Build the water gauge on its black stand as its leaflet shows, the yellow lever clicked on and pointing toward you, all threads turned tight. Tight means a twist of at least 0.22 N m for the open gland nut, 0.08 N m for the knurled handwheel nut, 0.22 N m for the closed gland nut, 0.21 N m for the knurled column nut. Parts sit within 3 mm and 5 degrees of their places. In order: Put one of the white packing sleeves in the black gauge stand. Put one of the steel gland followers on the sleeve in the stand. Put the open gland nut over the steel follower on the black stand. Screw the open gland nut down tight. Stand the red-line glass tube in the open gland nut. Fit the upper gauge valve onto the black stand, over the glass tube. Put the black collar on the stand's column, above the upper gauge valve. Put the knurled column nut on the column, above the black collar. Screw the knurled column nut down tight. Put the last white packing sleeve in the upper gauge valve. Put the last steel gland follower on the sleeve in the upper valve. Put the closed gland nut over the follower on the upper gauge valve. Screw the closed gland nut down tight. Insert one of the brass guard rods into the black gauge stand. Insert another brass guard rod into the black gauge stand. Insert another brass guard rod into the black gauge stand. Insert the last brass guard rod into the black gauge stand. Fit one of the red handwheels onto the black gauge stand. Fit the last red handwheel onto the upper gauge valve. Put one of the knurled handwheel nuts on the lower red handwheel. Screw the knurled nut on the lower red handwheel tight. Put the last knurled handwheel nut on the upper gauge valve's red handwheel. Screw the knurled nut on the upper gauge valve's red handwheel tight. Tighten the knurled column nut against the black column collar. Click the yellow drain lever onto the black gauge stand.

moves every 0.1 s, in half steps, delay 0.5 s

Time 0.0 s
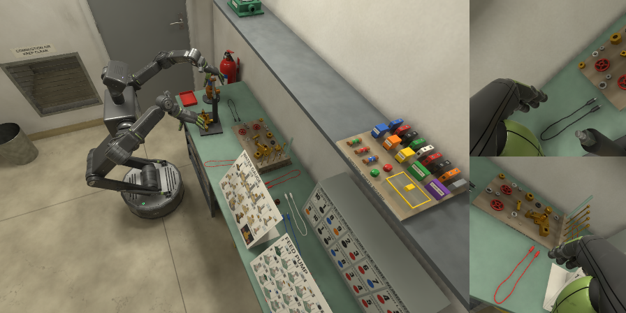C553 R453743474500600500596500528096t515488623i521606624m504606625r487607622l472604602e385719410 L477745569500600500404500472096t515512623i521394624m504394625r487393622l472396602e398729605

R498498502 L498498502
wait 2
Re501496496 Le501496506
R496498501e501492492 L496500501e502492511
Re501488492 Le502488513
R498500502e501488492 Le502488511
Re504486491 Le502486513
Re504484489 Le502484513
Re504482489 L498498502e502482513
Re504482489 Le504482513
Re506480489 Le501480514
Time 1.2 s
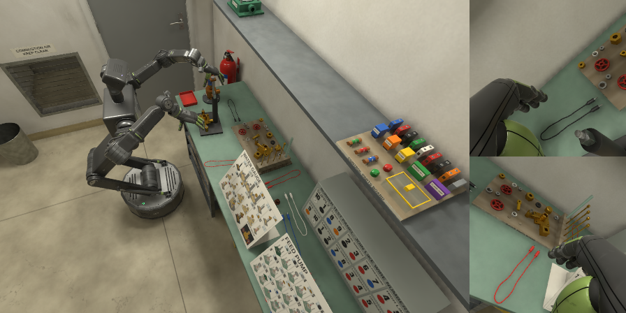C553 R453743474500600500596500528096t515488623i521606624m504606625r487607622l472604602e385717409 L477746569500600500404500472096t515512623i521394624m504394625r487393622l472396602e398727608

R496500501e506480489 Le502480513
Re506480489 Le502480513
Re506480491 Le502480511
Re506480491 Le502480511
Re508480491 Le503480509
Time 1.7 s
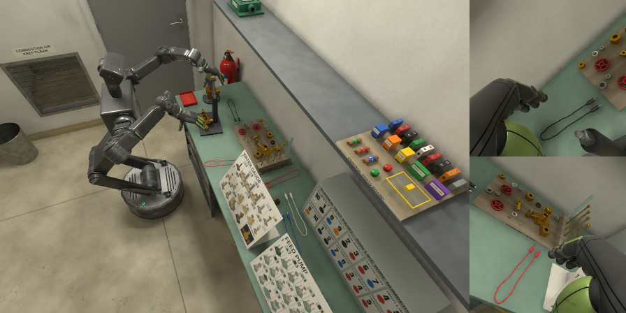C553 R453743474500600500596499528096t515488623i521606624m504606625r487607622l472604602e386712406 L477745569500600500404500472096t515512623i521394624m504394625r487393622l472396602e398722611

Re508480491 Le503478509
Re507480493 Le503478509
Re507480493 Le503480507
R496496501e507482495 Le501482506
R496496501e505486495 Le501486504
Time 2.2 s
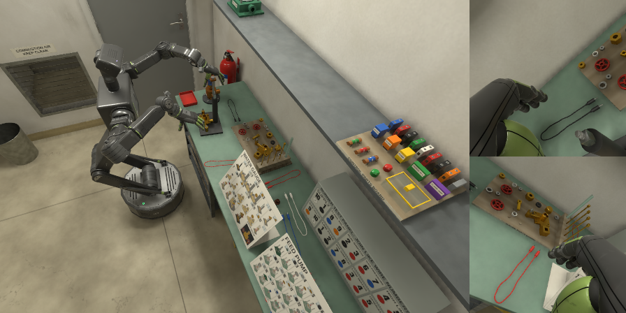C553 R453743474500600501596499528096t515488623i521606624m504606625r487607622l472604602e388706403 L477746569500600500404500472096t515512623i521394624m504394625r487393622l472396602e399716615

Re505488497 L496498501e502488502
Re504490499 Le502490500
Re502490498 Le502492500
R496496501
hold
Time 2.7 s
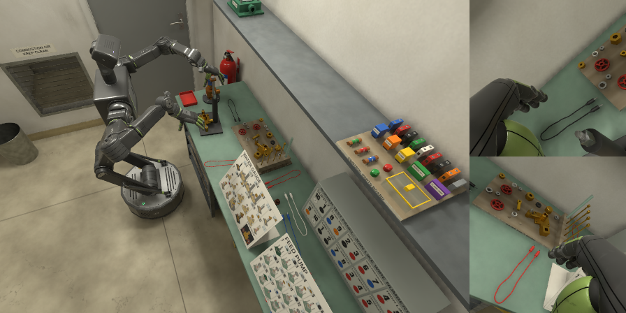C553 R453743474500600500596499528096t515488623i521606624m504606625r487607622l472604602e389701401 L477746569500600500404500472096t515512623i521394624m504394625r487393622l472396602e399711617

hold
hold
hold
hold
R479484494
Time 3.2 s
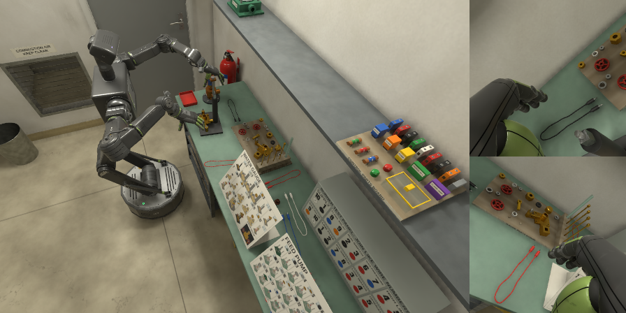C553 R453743474500600500596499528096t515488623i521606624m504606625r487607622l472604602e390700401 L477746569500600500404500472096t515512623i521394624m504394625r487393622l472396602e399709617

R458470486
R435458476
R424452472
R435458476498498502500
R454470484
R475484493
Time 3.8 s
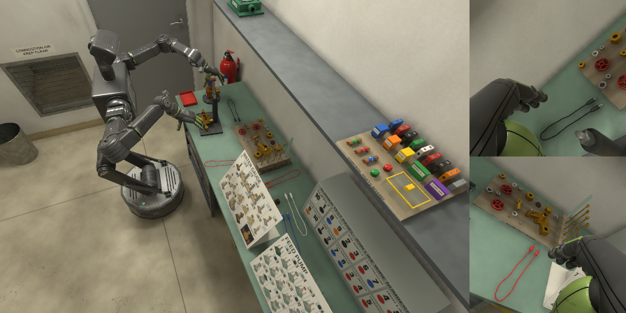C553 R449740472501600501596499528096t515488623i521606624m504606625r487607622l472604602e388704399 L477746569500600500404500472096t515512623i521394624m504394625r487393622l472396602e399709617

hold
hold
hold
hold
hold
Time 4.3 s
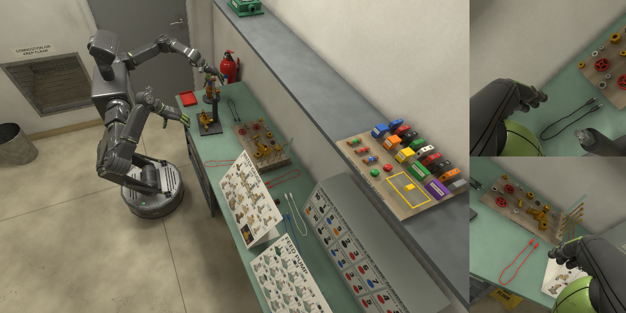C553 R435732467501600500596499529096t515488623i521606624m504606625r487607622l472604602e388718396 L477746569500600500404500472096t515512623i521394624m504394625r487393622l472396602e399709617

R496496501
R493494503
hold
hold
hold
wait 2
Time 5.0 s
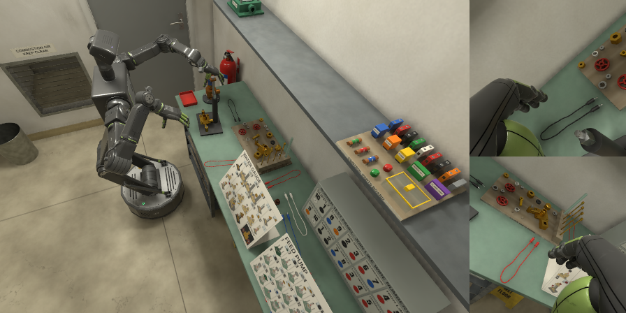C553 R435732467500600500596500529096t515488623i521606624m504606625r487607622l472604602e388718396 L477746569500600500404500472096t515512623i521394624m504394625r487393622l472396602e399709617

Li501500500m501500500r500516501l500505502
Li502500500r500543492l502529507
Lm502500500r502563465l506558492
Li502500500r503550448l507559464
Lr503524456l505535455
Lr501504478l501508466
Ll500500485
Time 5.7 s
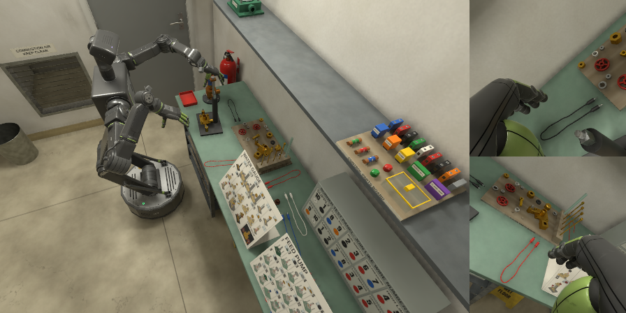C553 R435731467500600500596500529096t515488623i521606624m504606625r487607622l472604602e388717396 L477746569500600500404500472096t515512623i522395624m505394625r487411622l472404606e399709617

L498496502t500497501i500504501m500504500r500499496l501500494
L498486502t500488501i500515501m500512500
L496474501m500512500
L496468501t500487500i500511500m500512500r500500499
L496470501t500489500i500510500m500512500
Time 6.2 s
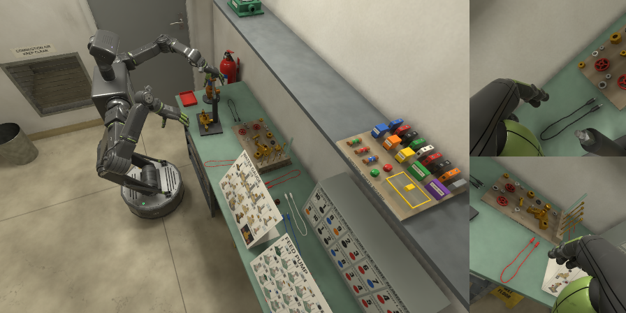C553 R435731467500600500596500529096t515488623i521606624m504606625r487607622l472604602e388717396 L477746569500600500404500472096t515512623i524395624m506394625r490460569l478461563e399709617

L498480502t500487500i500512500m500512500
L498492502t500486500i500511500m500512500
Lt500488500i500511500m500512500
Lt500490500i500505500m500512500
Lt500497500i500506500m500505500
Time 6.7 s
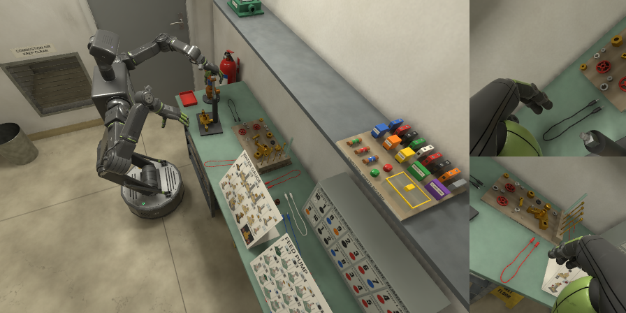C553 R435731467500600500596500529096t515488623i521606624m504606625r487607622l472604602e388717396 L477740569500600500404500472071t515497624i524412626m506410625r490460566l479461560e399706617

Lt500498500i500504500m500504500
L496498501t500497500
L495496503t500493499i500504499m500505499r500500499l500500499
L495496503t500498500i500501500m500501500r499500500l499500500
Lt500499500l499500500
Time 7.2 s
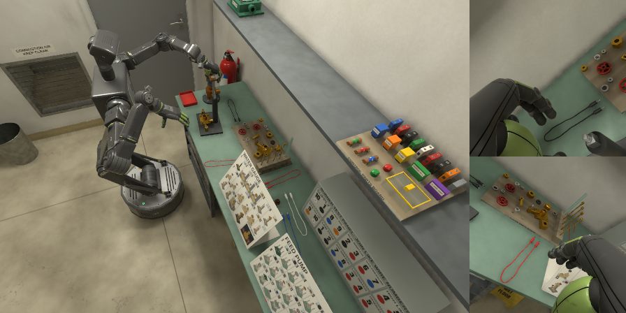C553 R435731467500600500596500529096t515488623i521606624m504606625r487607622l472604602e388717396 L477739569500600500404500472038t515480624i524426626m506428625r490460566l479461560e399706616

Li500499500l500500501
Li500499500
Lr501500500l501500500 B500499500
B501496501
B503490501
B505483502
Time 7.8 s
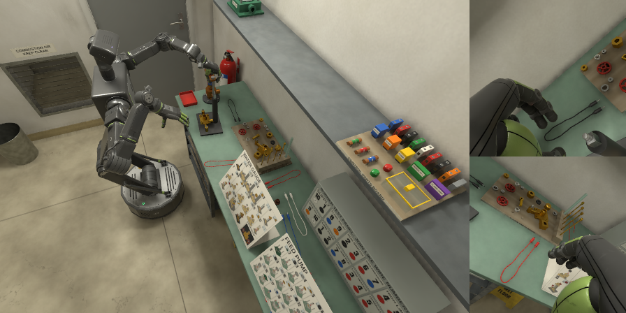C553 R435731467500600500596500529096t515488623i521606624m504606625r487607622l472604602e388717396 L476739569500600500404500472032t515477624i524430625m506430625r489460566l478461560e399706617

B506477503
B507472504
B509467505
B511462506
B512457506
B512453506
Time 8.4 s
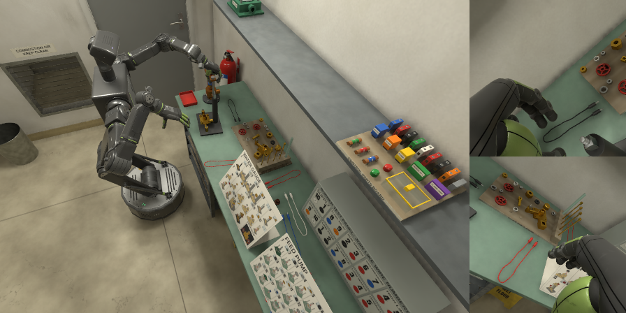C553 R437731463500600499596500529096t515488623i521606624m504606625r487607622l472604602e392717390 L479739566500600499404500471032t515477624i524429625m506430625r490460566l479461560e402706611

B513450507
B515447508
B516444508
B516442508
B516441508
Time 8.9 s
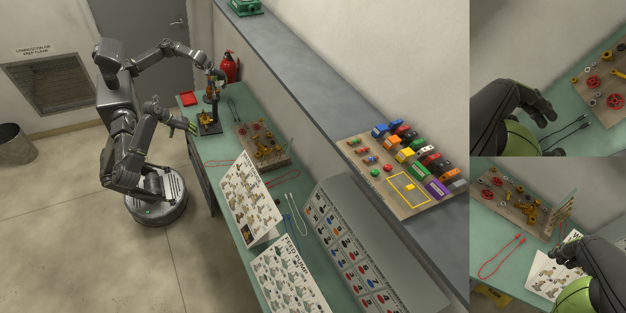C553 R450731447500600500595500531096t515488623i521606624m504606625r487607622l472604602e407718372 L489739550500600500405500469032t515477624i524429625m506430625r490460566l479461560e412706593

L496498501 B516440508
B516440508
B516440509
B516441509
B516443508
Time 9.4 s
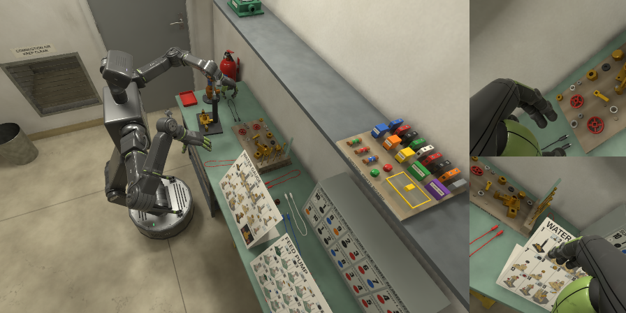C553 R469731423500600500594500534096t515488623i521606624m504606625r487607622l472604602e429718347 L505739528500600500406500467032t515477624i524429625m506430625r490460566l479461560e427706568

B516445507
B515447507
B513450507
B512454507
B511458506
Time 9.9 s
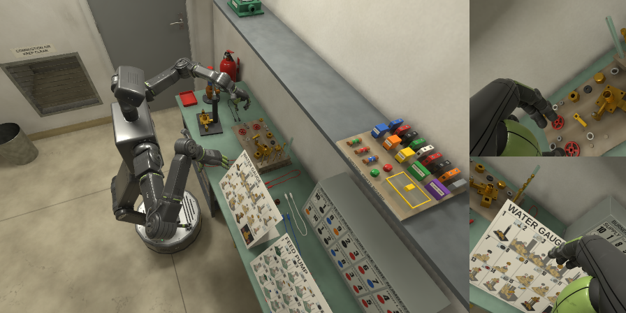C553 R490731398500600500593500537096t515488623i521606624m504606625r487607622l472604602e452717321 L523739504500600500407500463032t515477624i524429625m506430625r490460566l479461560e443706542

B510463505
B509469504
B508474504
B506479503
B504485502
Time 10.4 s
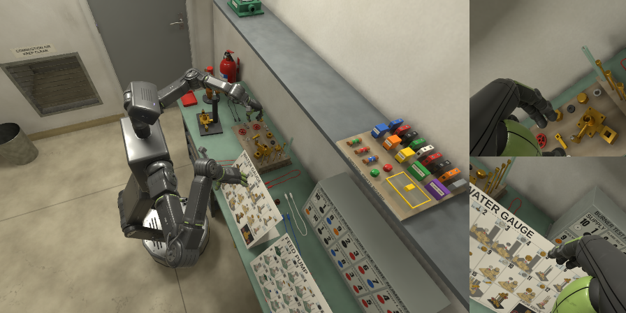C553 R509731378500600500592500540096t515488623i521606624m504606625r487607622l472604602e472717301 L539739484500600500408500461032t515477624i524429625m506430625r490460566l479461560e457706522

B502491501
hold
hold
hold
hold
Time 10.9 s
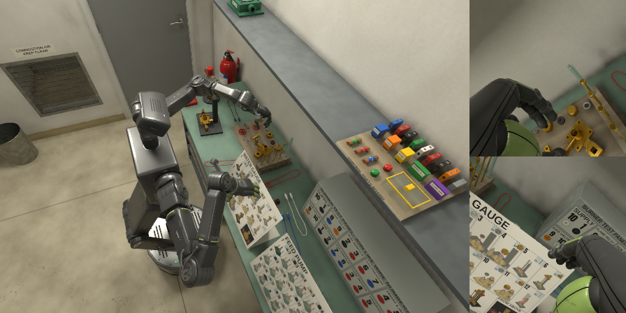C553 R519731368500600500591500541096t515488623i521606624m504606625r487607622l472604602e482717291 L548739475500600500408500460032t515477624i524429625m506430625r490460566l479461560e464706512

hold
hold
hold
hold
hold
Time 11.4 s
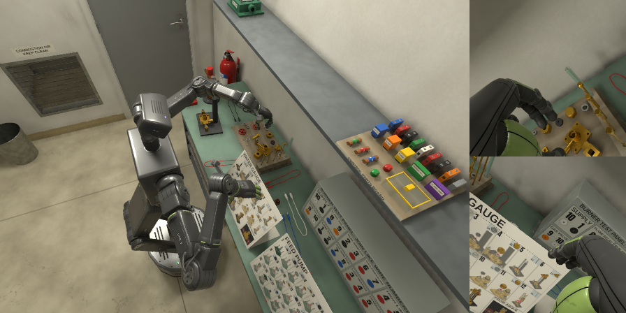C553 R520731367500600500591500541096t515488623i521606624m504606625r487607622l472604602e482717290 L548739474500600500409500460032t515477624i524429625m506430625r490460566l479461560e465706511

hold
L497514503500492500500
L498532508500480500500
L495548523500472500500
L489556541500466500500
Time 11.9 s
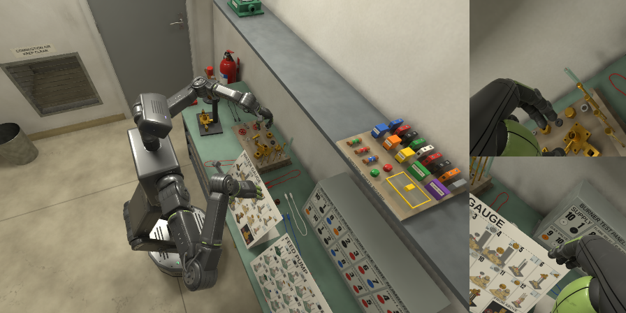C553 R520731367500600500591500541096t515488623i521606624m504606625r487607622l472604602e483717290 L548739473500600500409500460032t515477624i524429625m506430625r490460566l479461560e465706511

L484562550500462500500
L484562550501462498500
L484560550501462498500
L485560548500462500500
L485560548499462502500
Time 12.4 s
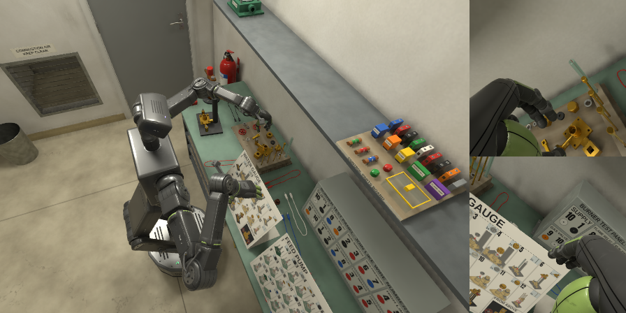C553 R520731366500600500591500541096t515488623i521606624m504606625r487607622l472604602e483717290 L548747477500600500416500445032t515477624i524429625m506430625r491460566l479461560e466710511

L487560548500464500500
L484560550502464501500
L484562550502462501500
L485560548500462500500
L485560548500462500500
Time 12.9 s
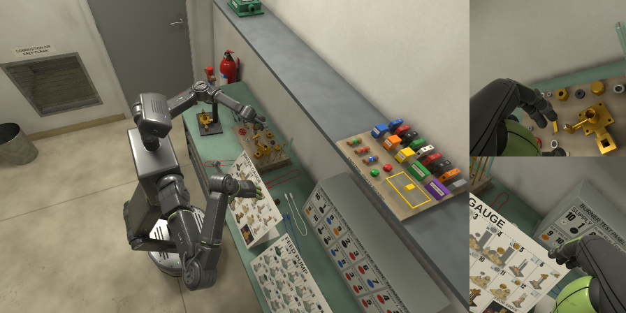C553 R520731367500600500591500541096t515488623i521606624m504606625r487607622l472604602e483718290 L544765490500600500441500419032t515477624i524429625m506430625r491460566l479461560e465717514

L487560548501464498500
L487560548501464498500
L485560548500462500500
L485560548500462500500
L485560548500462500500
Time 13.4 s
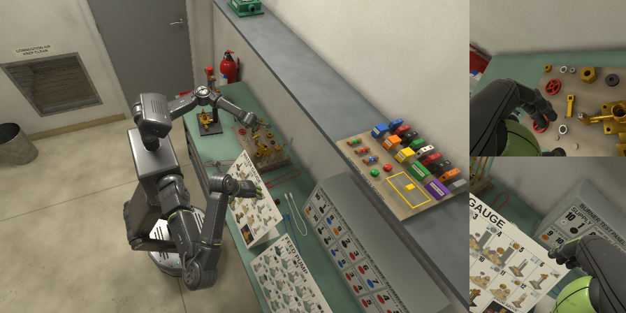C553 R520731367500600500591500541096t515488623i521606624m504606625r487607622l472604602e483718290 L541782503500600500474500404032t515477624i524429625m506430625r490460566l479461560e466726514

L485556546502464501500
L488546536503472499500
L492530525501482498500
L494514513500490500500
hold
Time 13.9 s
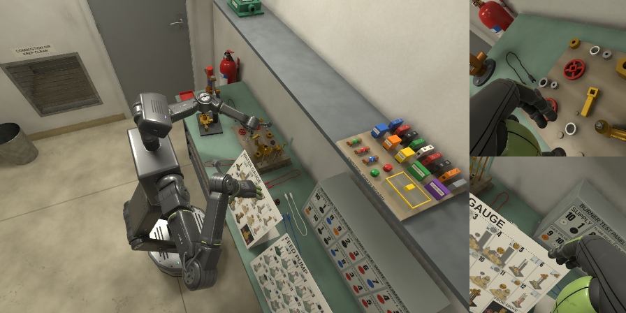C553 R520731367500600500591500541096t515488623i521606624m504606625r487607622l472604602e483718290 L538799516500600500509500400032t515477624i524429625m506430625r490460566l479461560e467736511

hold
hold
hold
hold
hold
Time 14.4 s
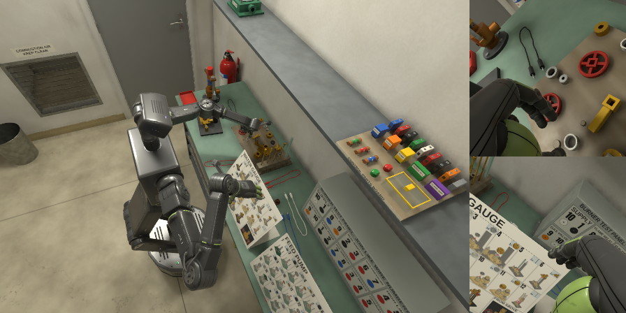C553 R520731367500600500591500541096t515488623i521606624m504606625r487607622l472604602e483718290 L536809524500600500529500404032t515477624i524429625m506430625r491460566l479461560e469741507

L500496500
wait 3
L497512501
L497528501
L496542501
L497548503501500498500
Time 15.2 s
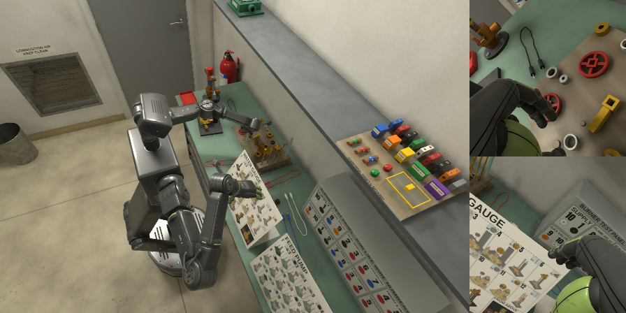C553 R520731367500600500591500541096t515488623i521606624m504606625r487607622l472604602e483718290 L537808523500600500529500404032t515477624i524429625m506430625r491460566l479461560e469741507

L496542501
L496526501
L497512501
hold
hold
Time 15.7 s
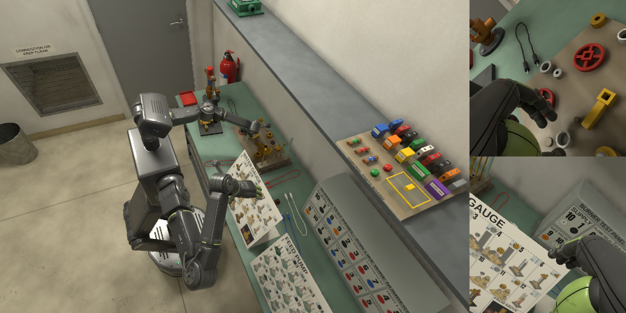C553 R520731367500600500591500541096t515488623i521606624m504606625r487607622l472604602e483718290 L537817524500600500529500404032t515477624i524429625m506430625r491460566l479461560e470746504

Lt500501500
hold
L496502501
hold
L497504501t501501501
hold
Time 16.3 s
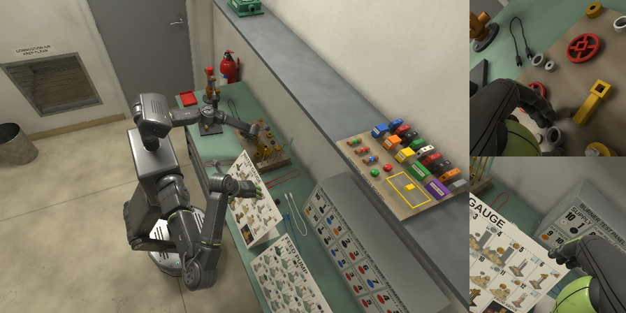C553 R520731367500600500591500541096t515488623i521606624m504606625r487607622l472604602e483717290 L537821523500600500529500404032t515477624i524429625m506430625r491460566l479461560e471748502

Lt501501501
L496504499
hold
Lt501502500
hold
L498500499
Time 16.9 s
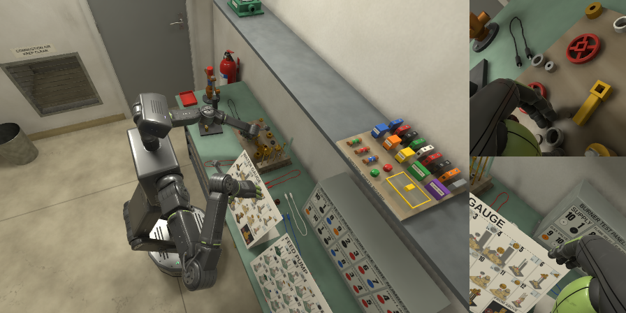C553 R520731366500600500591500541096t515488623i521606624m504606625r487607622l472604602e483717290 L537821524500600500529500404032t514477625i524429625m506430625r491460566l479461560e471748502

L499496497t502503500
hold
L498498499t501501500
Lt499499500
hold
Lt499495500i500505500m500505500
Lt499495500
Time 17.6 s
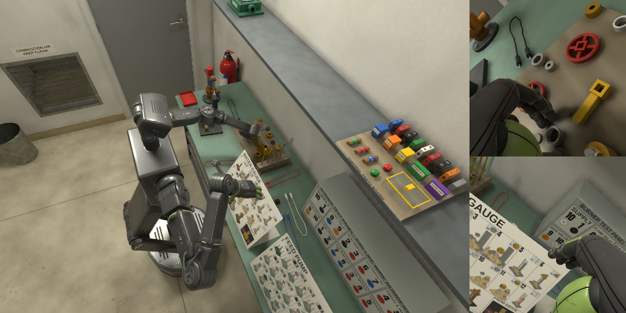C553 R520731367500600500591500541096t515488623i521606624m504606625r487607622l472604602e483717290 L537821523500600500529500404034t516479624i524429625m506430625r490460566l479461560e471748502

Lt500495500i500505500m500505500
Lt500495500i500506500m500505500
Lt500495500i500505500m500505500
Lt500495500i500506500m500505500
Lt500495500i500506500m500505500
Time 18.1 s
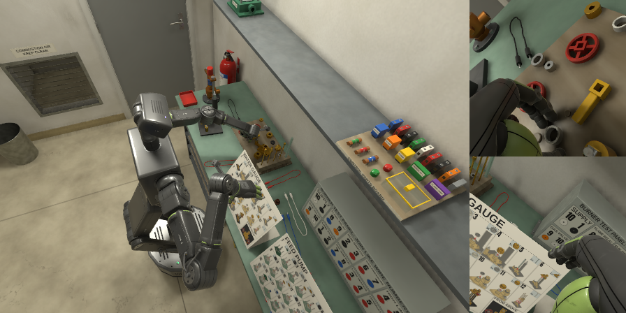C553 R520731367500600500591500541096t515488623i521606624m504606625r487607622l472604602e483718290 L537821523500600500529500404028t515476624i524433626m506433625r491460566l479461560e471748502

Lt500499500i500502500m500501500
Lt500494499i499502499m500502499r500500499
Lt501489497i499503498m500504498r500500497l500500498
L498498499t501486496i499505498m500505497l501500497
L498494499r500500497
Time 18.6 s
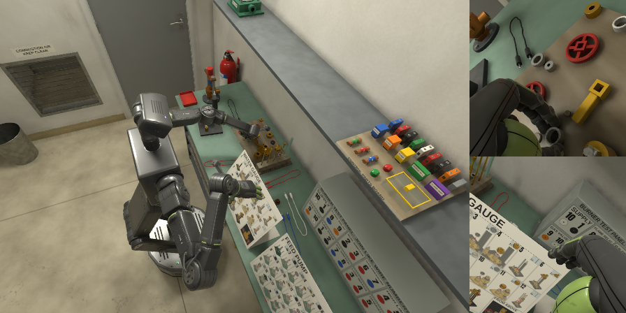C553 R520731367500600500591500541096t515488623i521606624m504606625r487607622l472604602e483718290 L537821523500600500529500404017t515471625i524439626m506439626r491460566l479461560e471748502

L497486501i499508498m500507497r500500497l501499497
L497476501
L497468501r499500497l500500498
L498460499i498507498r499500497l500500498
L496458501
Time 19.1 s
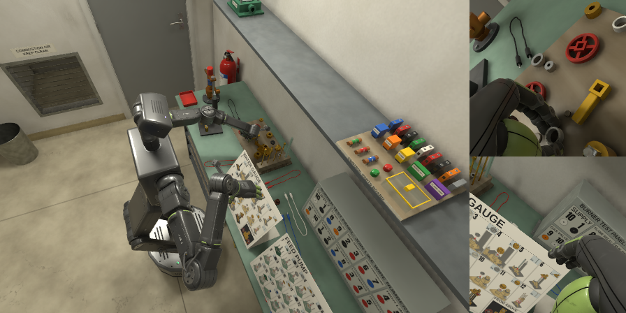C553 R520731367500600500591500541096t515488623i521606624m504606625r487607622l472604602e483717290 L537821523500600500529500404015t515469624i524439626m506439625r491460563l479461557e471747502

L497472501t501487497r500499497l500499498
L496490501
hold
L497498501t501487496m500506498r500499498l500499499
L496496499
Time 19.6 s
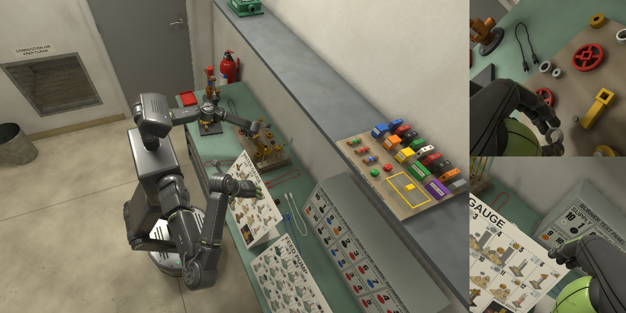C553 R520731367500600500591500541096t515488623i521606624m504606625r487607622l472604602e483718290 L537812523500600500529500404015t515470625i524440626m506440625r490460559l479460554e470743506

L483488486
L467478473r500498499l500499499
L445468470498502499500
L425462478497504501500e448484563
L413464502499506502500e434488567
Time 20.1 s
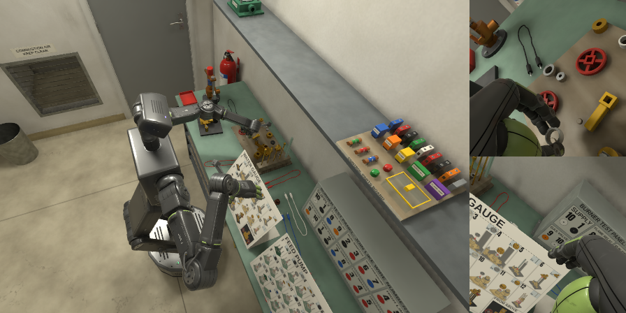C553 R520731367500600500591500541096t515488623i521606624m504606625r487607622l472604602e483718290 L537811523500600500529500404015t515470625i524440626m506440625r490459557l478459552e470742506

L410472526499508502500e424488568
L410476538497510501500e418482564
L409478542497510501500e414482559
L411476543500510500500e412478552
L411478541500510500500
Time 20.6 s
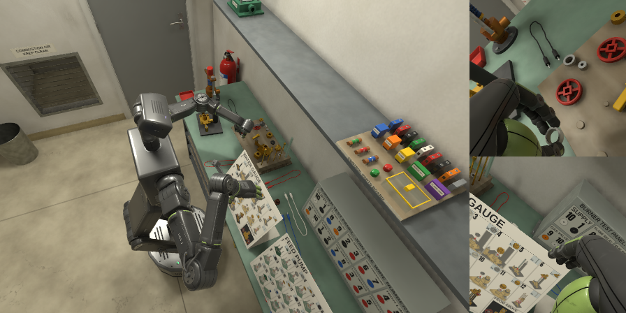C553 R520731367500600500591500541096t515488623i521606624m504606625r487607622l472604602e483718290 L521803518501600501526500403015t515470625i524440626m507440626r490457556l478458551e458738521

L412476539499510502500
L412474539499510502500
L411478541499510502500
L413478541500508500500
L414476540500508500500
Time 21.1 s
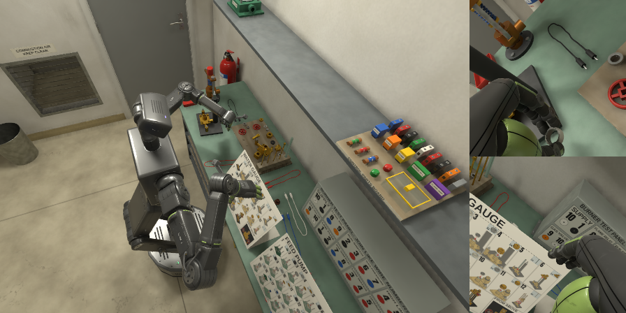C553 R520731367500600500591500541096t515488623i521606624m504606625r487607622l472604602e482717290 L497797529501600500516500401015t515470624i524440626m507440626r490457556l478458551e433733536

L414476540500510500500
L413476541500510500500
L419480543499510502500
L447496554499508502500
L481512565500506500500
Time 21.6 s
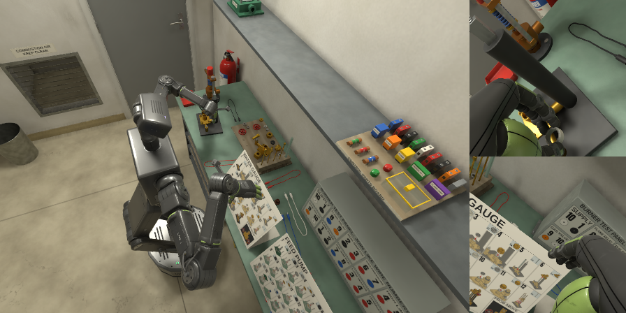C553 R520731367500600500591500541096t515488623i521606624m504606625r487607622l472604602e482717290 L474790540500600500507500400015t515470624i524440626m507440626r490457556l478458551e404729542

L507520557
L519518538
L515510518
L505502504
hold
